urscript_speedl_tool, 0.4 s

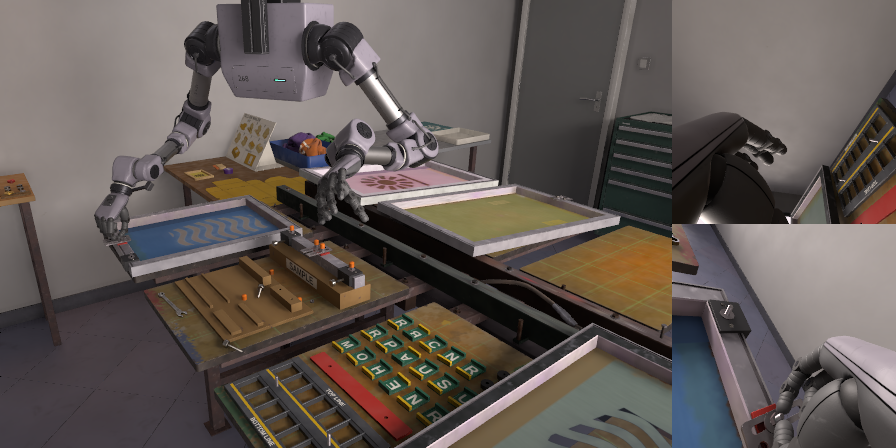R -665 625 1474, 1 100 0, -33 0 -94, 0, tips 15 36 109, 22 55 110, 5 43 74, -11 40 66, -27 38 59. L 17 386 1028, 29 74 -61, 71 26 65, 96, tips 15 12 123, 26 -105 124, 5 -106 125, -16 -106 122, -40 -102 103. Base. Camera 668, 0 36 93, 100 0 0

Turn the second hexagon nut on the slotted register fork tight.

speedl(in_tool([-0.002, -0.007, 0.001, -0.01, 0.00, 2.11]), a=5) # right
rq_move(255) # right
set_thumb([0.001, 0.006, -0.003]) # right
set_index([0.000, -0.002, -0.002]) # right
set_middle([0.000, 0.000, -0.010]) # right
set_ring([0.000, 0.000, -0.010]) # right
set_little([0.001, 0.000, -0.009]) # right
speedl(in_tool([0.000, 0.000, 0.000, 0.00, 0.00, 0.00]), a=5) # left
rq_move(0) # left
set_thumb([0.000, 0.000, 0.000]) # left
set_index([0.000, 0.000, 0.000]) # left
set_middle([0.000, 0.000, 0.000]) # left
set_ring([0.000, 0.000, 0.000]) # left
set_little([0.000, 0.000, 0.000]) # left
set_base([0.000, 0.000, 0.000])
